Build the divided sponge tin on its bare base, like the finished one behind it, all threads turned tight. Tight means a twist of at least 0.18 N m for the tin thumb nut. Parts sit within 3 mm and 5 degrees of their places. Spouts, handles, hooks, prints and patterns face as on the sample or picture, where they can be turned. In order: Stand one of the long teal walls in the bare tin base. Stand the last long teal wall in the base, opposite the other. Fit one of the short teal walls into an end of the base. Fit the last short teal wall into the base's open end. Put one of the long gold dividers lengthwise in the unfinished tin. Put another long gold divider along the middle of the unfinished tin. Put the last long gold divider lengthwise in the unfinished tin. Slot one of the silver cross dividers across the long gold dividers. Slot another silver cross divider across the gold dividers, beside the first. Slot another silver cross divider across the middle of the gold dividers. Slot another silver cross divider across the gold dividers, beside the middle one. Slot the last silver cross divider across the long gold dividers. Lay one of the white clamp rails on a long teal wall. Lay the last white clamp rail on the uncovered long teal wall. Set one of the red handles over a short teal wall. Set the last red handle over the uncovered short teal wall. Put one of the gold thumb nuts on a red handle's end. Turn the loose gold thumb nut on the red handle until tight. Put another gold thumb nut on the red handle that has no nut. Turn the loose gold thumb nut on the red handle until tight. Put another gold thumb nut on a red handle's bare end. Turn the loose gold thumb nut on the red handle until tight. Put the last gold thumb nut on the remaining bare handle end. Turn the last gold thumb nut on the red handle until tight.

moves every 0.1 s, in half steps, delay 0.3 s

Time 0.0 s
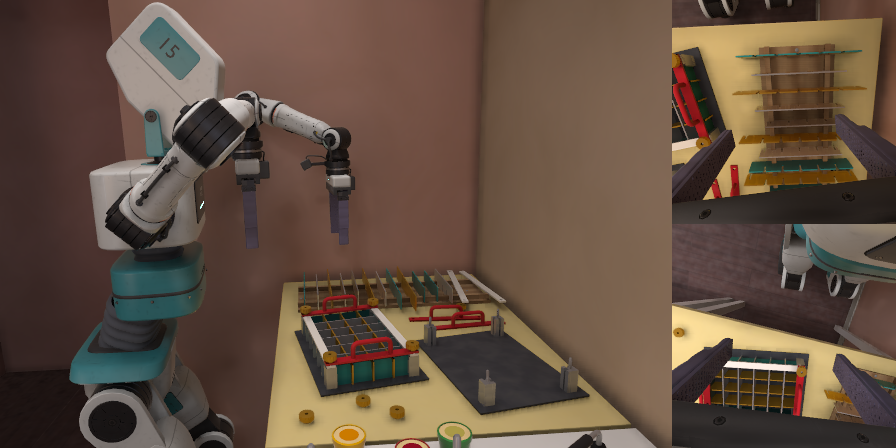C512 R454569517500600500483500599128e454510443 L501587590500600500483500599128e439499627

hold
R500494500 L500494500
R500480500e500482500 L500480500e500482500
R500464500e500464500 L500464500e500464500
R500456500e500456500 L500454500e500456500
R500458500e500458500 L500458500e500458500
R500466500e502462500 L500468500e502462500
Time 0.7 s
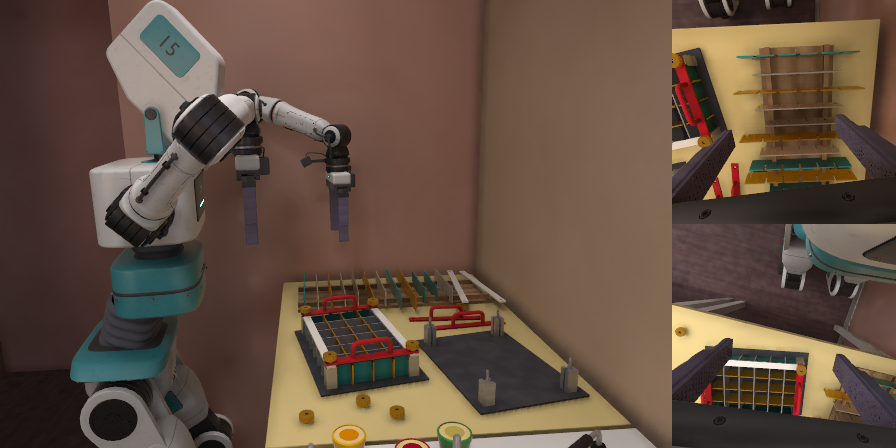C512 R454565517500600500483500599128e454506443 L501583590500600500483500599128e438495627

R500484500e502478500 L500484500e502478500
hold
R500500500
hold
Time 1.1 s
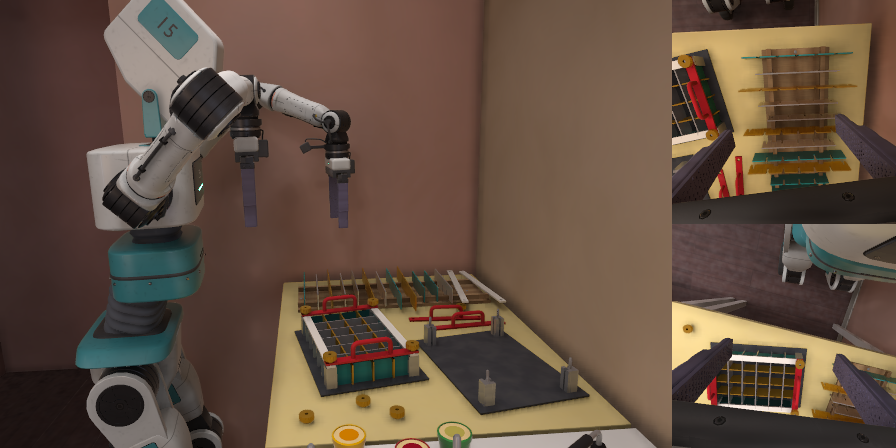C512 R454558518500600500483500599128e454498443 L501576590500600500483500599128e439487627

hold
hold
R500500498
R503500496500504500500
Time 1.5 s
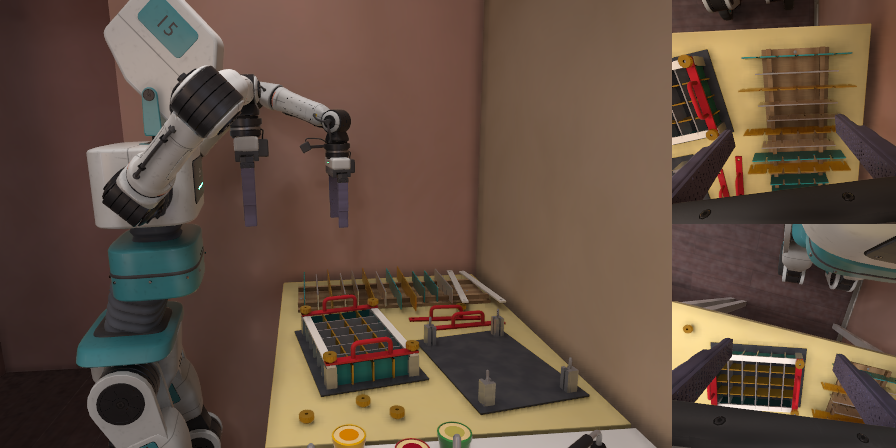C512 R454558518500600500483500599128e454498443 L501576590500600500483500599128e439487627

R507498493498508498500
R513498488499512496500e487492493
R516498483497516495500e482490488
R519496477497520495500e478492487
R522496474497526495500e475492483
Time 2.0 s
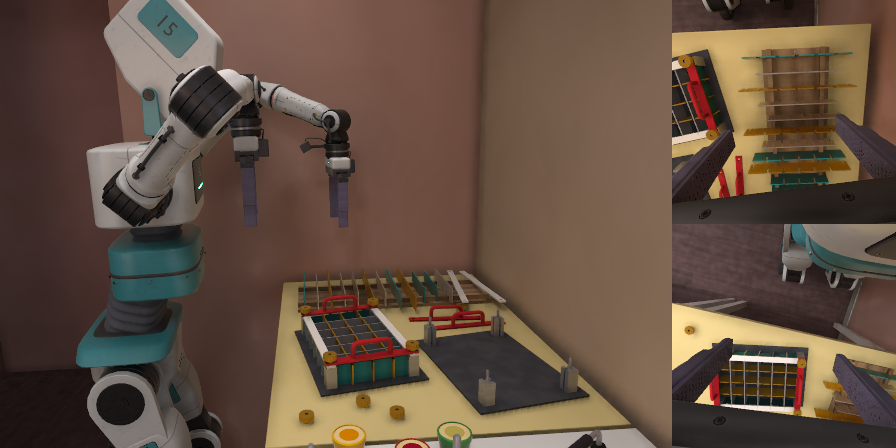C512 R455558516501600499487501599128e453498442 L501576590500600500483500599128e439487627

R525494468497530493500e471492480
R526492464498532491500e467492479
R526492460500536492500e462494476
R528492455500540492500e460496476
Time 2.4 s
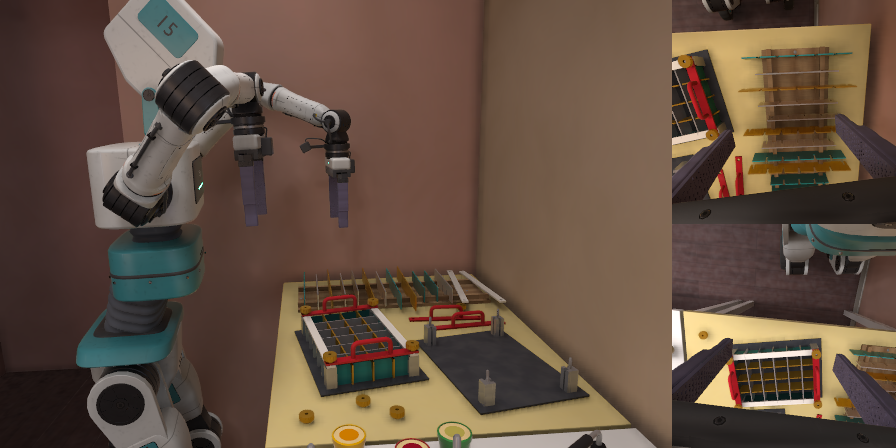C512 R459557511504600497504503600128e447496438 L501576590500600500483500599128e439487627

R529490449500544492500e458498473
R527490446502546490500e455500472
R526492444502548490500e453504470
R522492439504550493500e453510470
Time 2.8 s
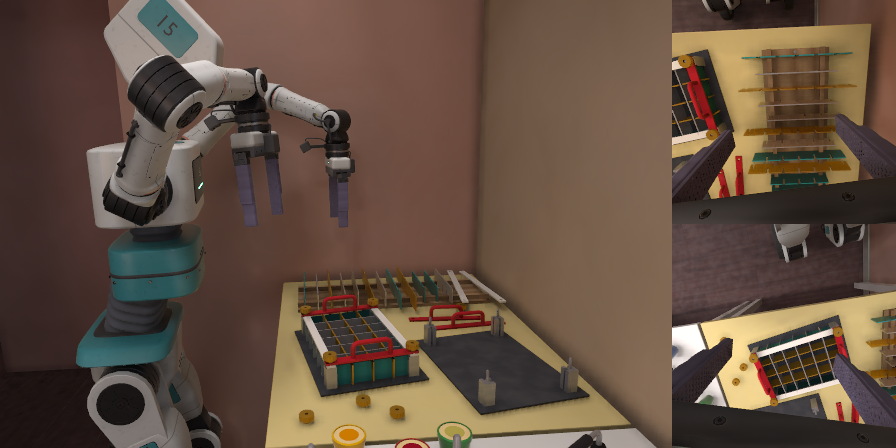C512 R465555502509599495533502594128e439495432 L501576590500600500483500599128e439487627

R519494438507552493500e449514469
R517498438507554493500e449518469
R512500439509554494500e453524470
R510504443511554496500e457530471
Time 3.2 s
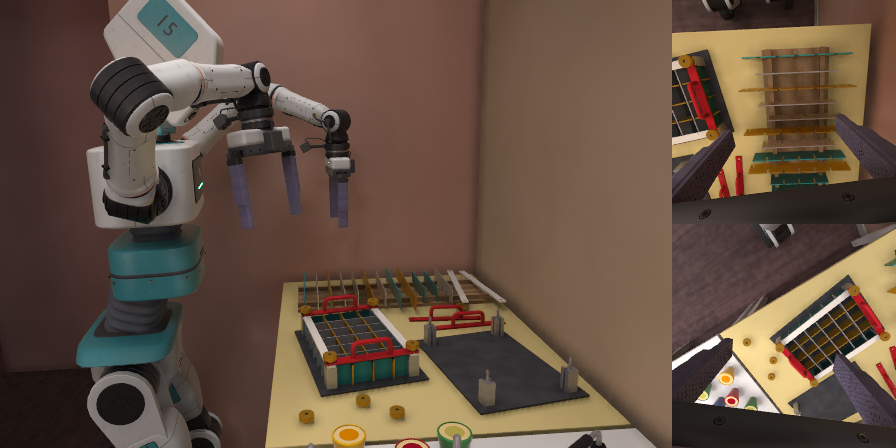C512 R471553489512599494565496576128e428498425 L501576590500600500483500599128e439487627

R507510444513554496500e461536472
R506514448515552499500e465542472
R505518454514550501500e469544473
R504524462516548503500e476544479
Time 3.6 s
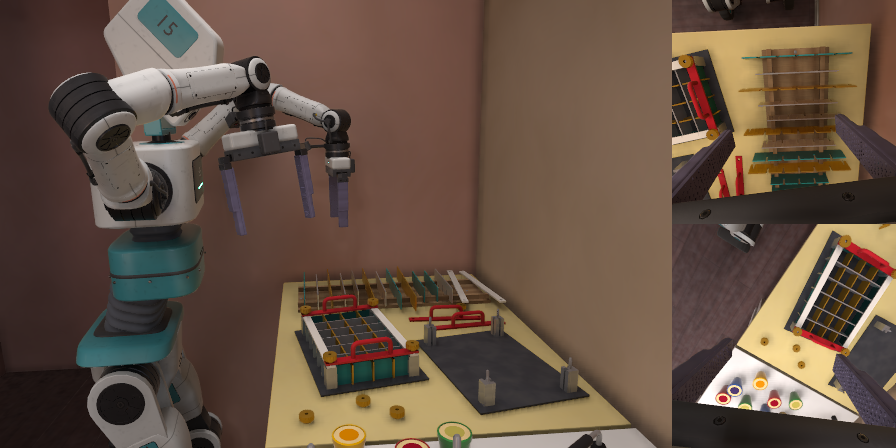C512 R473554476514599497590488542128e418505419 L501576590500600500483500599128e439487627

R502528470516546503500e482550480
R502530478515544505500e489548484
R503534484515540507500e496548487
R506536491514538509500e504550489
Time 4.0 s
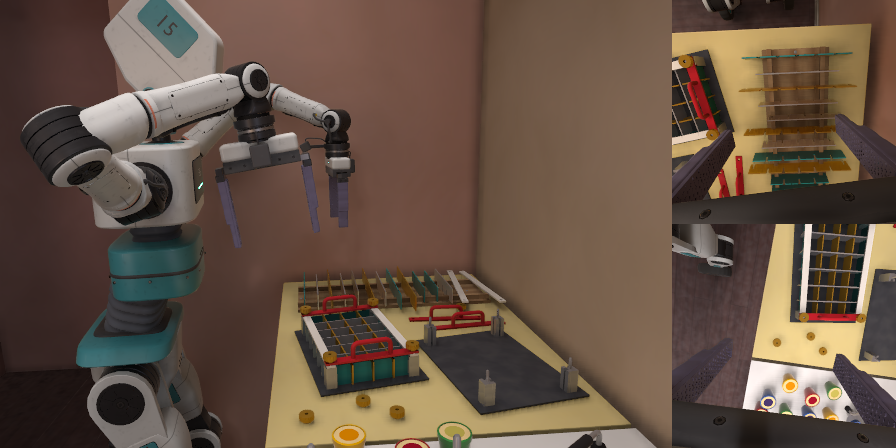C512 R474559467513599505599486504128e413516413 L501576590500600500483500599128e439487627

R506536499514534509500e510550492
R507534506512532511500e517544495
R510532512510528510500e527538499
R511532516506526511500e531538498
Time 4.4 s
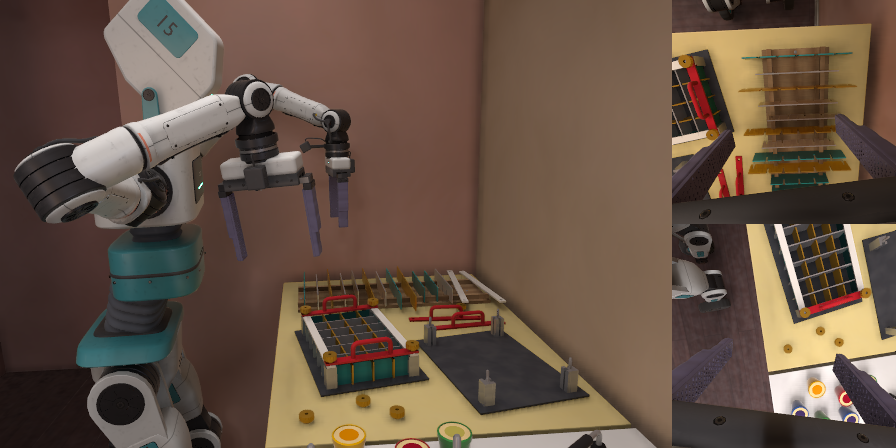C512 R475566464511599514596493473128e413527411 L501576590500600500483500599128e439487627

R511530518504524511500e535532501
R510526520502522511500
R512522523500518508500
R512520521498518508500e533514509 Le500500500
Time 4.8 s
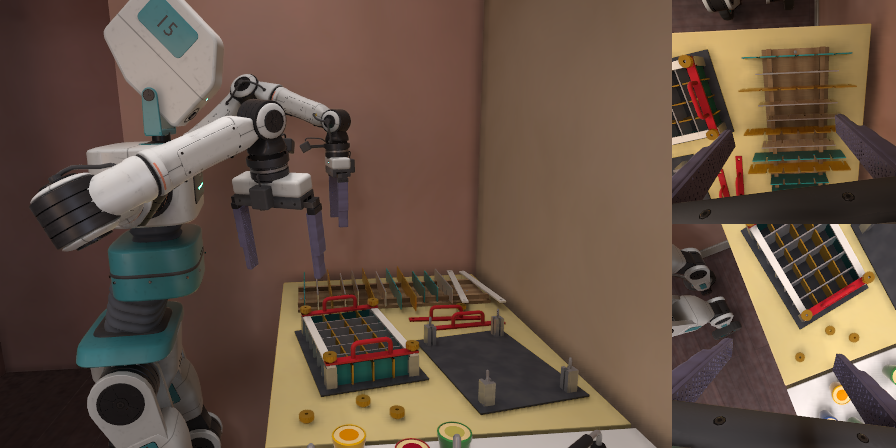C512 R478573467506598519588504452128e420535411 L501576590500600500483500599128e439487627

R513518519496518507500e531504508
R513516519494518507500e534498511 Le502500500
R511514518493514507500e533500511
R512510513493514505500e529496510 Le500502500
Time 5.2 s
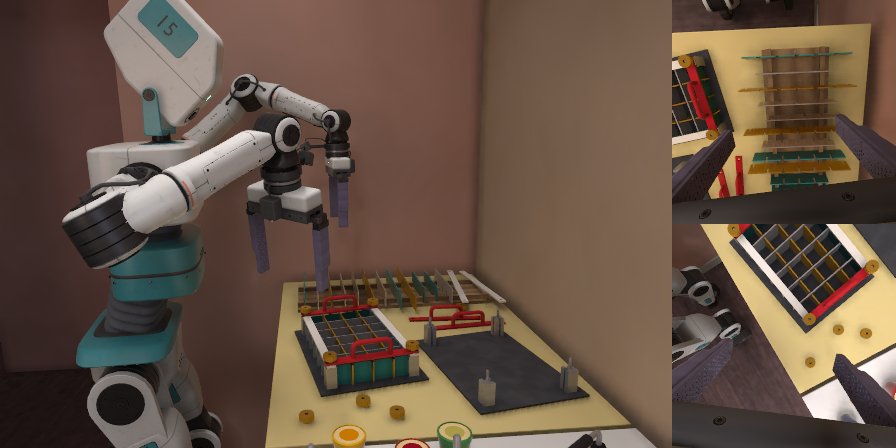C512 R480578472502598517579509439128e428539413 L501576590500600500483500599128e439487627

R510510510493514503500e524494511
R509506508492512500500e522492511
R507504506489510502500e522488511 Le502498500
R507504504492510500500e520486510 Le502504500
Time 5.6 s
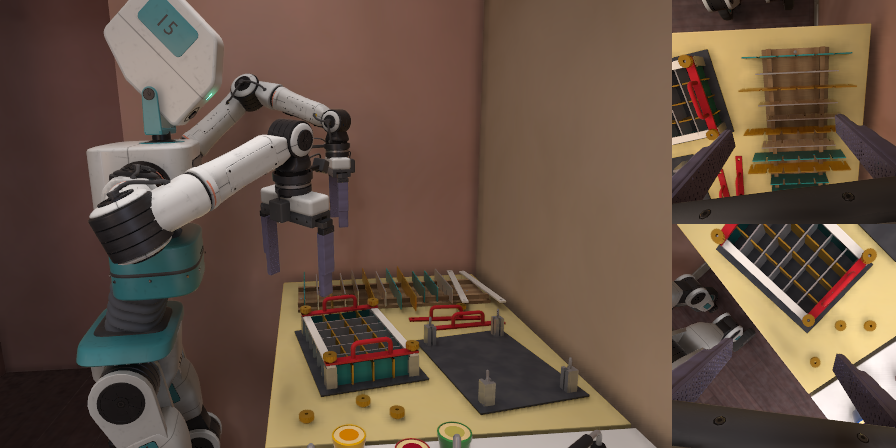C512 R483581475500599513572509431128e434538415 L501576590500600500483500599128e439487627

R509502504492510500500e515488507
R508500502492508500500e515488507
R506500499494506499500e513490509
R504502499496506499500
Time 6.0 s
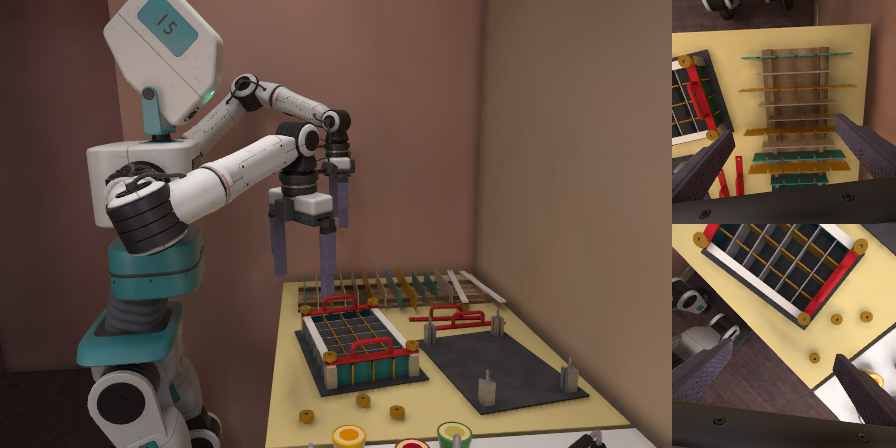C512 R484582476499600506566505425128e439535417 L501576590500600500483500599128e439487627

R502500498496504499500
R502500500496502499500
R500500500498502500500
R500500500
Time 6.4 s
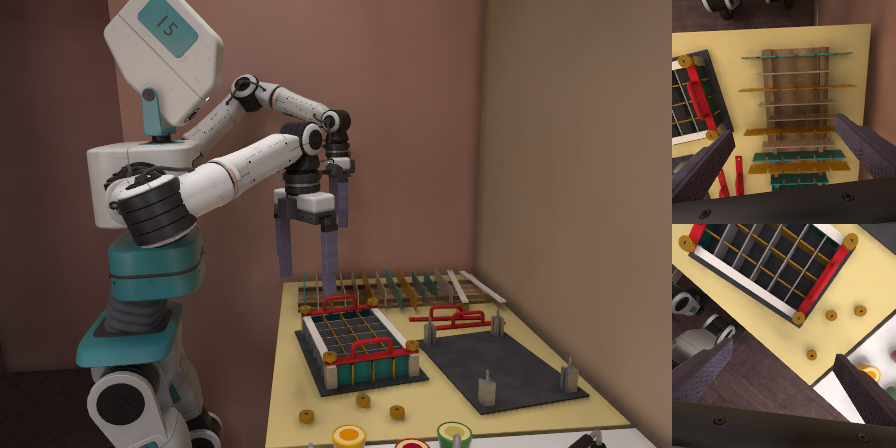C512 R486582476500600501562501421128e441534418 L501576590500600500483500599128e439487627

hold
hold
hold
L497504495500500502500
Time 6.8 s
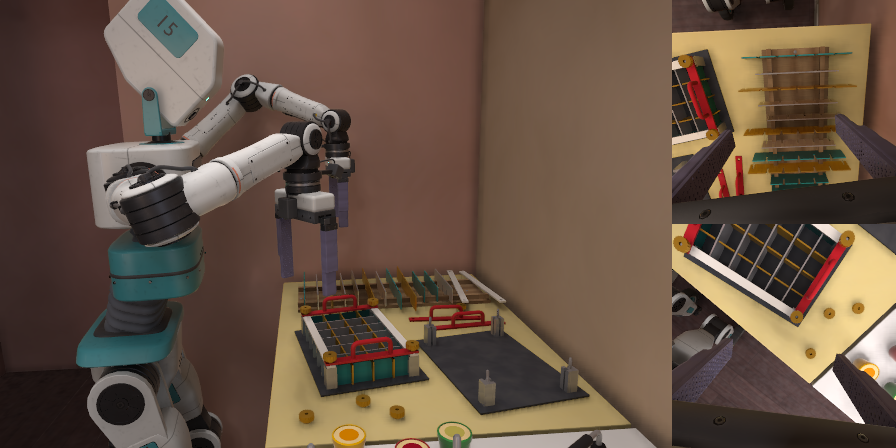C512 R486582476500600500561500421128e441534419 L501576590500600500483500599128e439487627

L492512488497500504500
L488520479495502505500
L482528470494502509500e519522506
L471536460491502514500e527534508
L465542452489502516500e529542510
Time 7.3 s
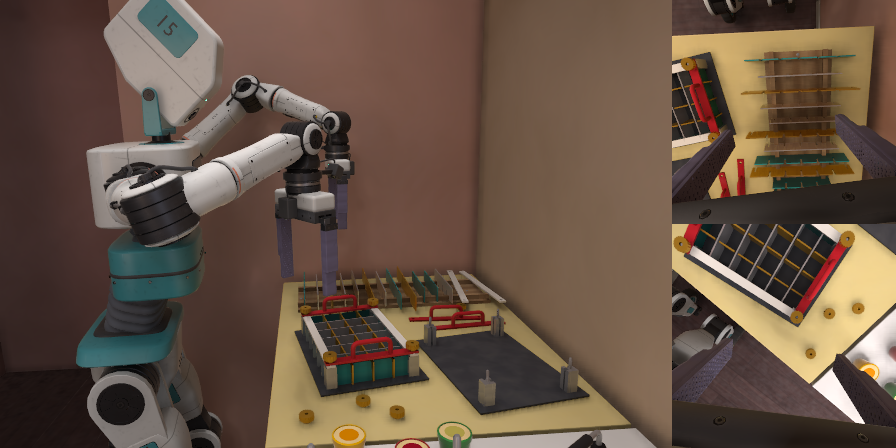C512 R486582476500600500561500421128e441534419 L500578588498600498484502599128e440489627

L458546445488502518500e531548510
L451546439485502522500e534558511
L444546434483502523500e534566513
L439542430483500525500e534574515
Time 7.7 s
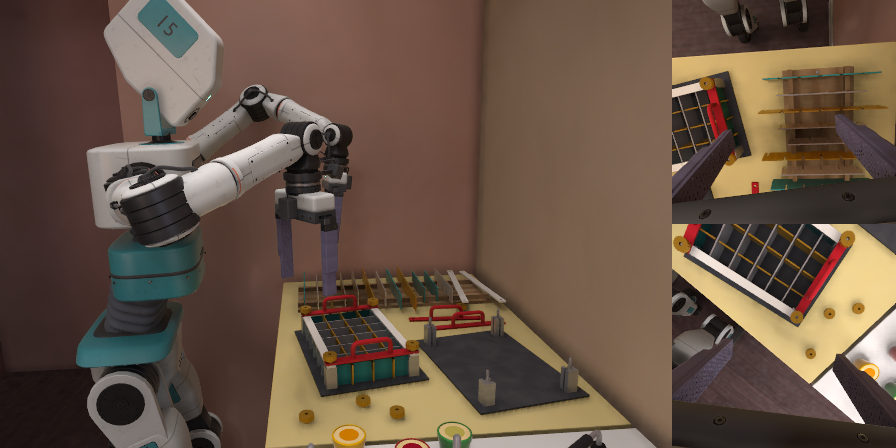C512 R486582476500600500561500421128e441534419 L492587578486599491485507599128e446497629

L435536430480500527500e532582515
L433530429478498528500e527590516
L430524431478496530500e522594515
L432516435478494530500e515598515
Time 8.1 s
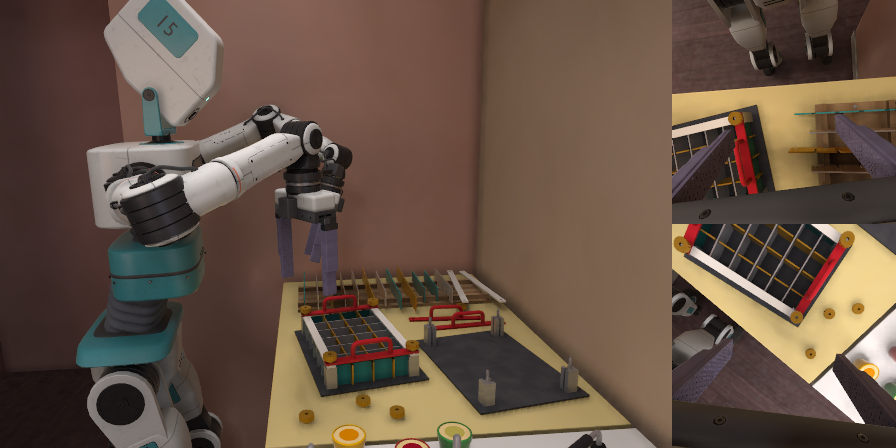C512 R486582476500600500561500421128e441534419 L479596563468592479483517597128e453513631

L435508440480494531500e507602516
Re500498500 L441502447480492531500e502606513
L446496452478490530500e494606511
L453492460480488531500e486604509
